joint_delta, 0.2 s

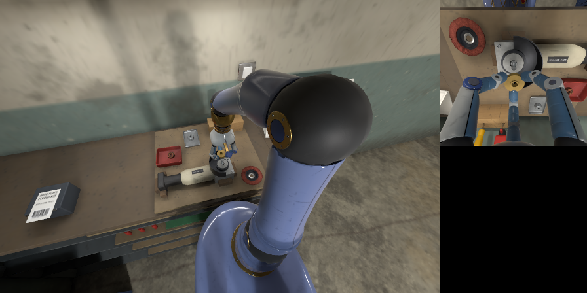R joints 9 4 13 125 -1 51 -54, 395 28 151, 1 1 -100, 52 86 1, 29, tips 0 -21 146, 20 11 147, -21 12 146. Torso joints 579. Base. Head -14 52. Camera 13 132 697, 60 -15 -78, -25 -97 0

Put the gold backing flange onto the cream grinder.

R499502500504498499501486t500506498i492496497m508495497 B500500500 E499500
